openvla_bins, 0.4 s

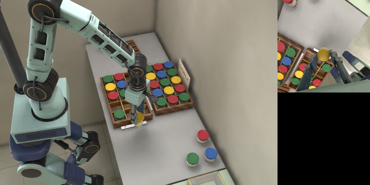R -3 93 1257, 0 66 75, -47 66 -58, 47. Base. Camera 1130, 0 -66 -75

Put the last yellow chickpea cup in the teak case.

104 79 172 128 128 128 81 128 128 128
